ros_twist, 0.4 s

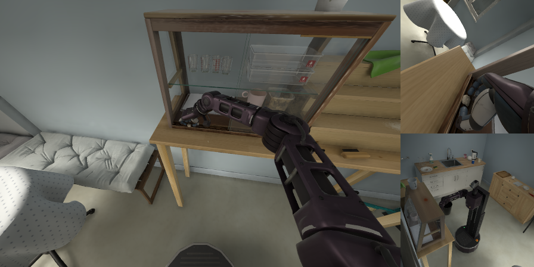R 623 50 1017, 26 -1 -97, 16 99 3, 17, tips 14 19 90, 14 60 92, 6 37 62, -8 34 55, -18 33 50. Base. Head 0 45. Camera 133 -2 1452, 71 0 -71, 0 -100 0

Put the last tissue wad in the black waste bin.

twist: {linear: {x: 0.000, y: -0.001, z: 0.003}, angular: {x: 0.00, y: 0.00, z: 0.00}}
gripper: {position: 0.009}
thumb: {thumb_x: 0.002, thumb_y: 0.014, thumb_z: 0.000}
index: {index_x: 0.004, index_y: -0.013, index_z: 0.000}
middle: {middle_x: 0.000, middle_y: 0.000, middle_z: 0.000}
ring: {ring_x: 0.000, ring_y: 0.000, ring_z: 0.000}
little: {little_x: 0.000, little_y: 0.000, little_z: 0.000}
cmd_vel: {linear: {x: 0.000, y: 0.000}, angular: {z: 0.000}}
head: {pan: 0.00, tilt: 0.00}
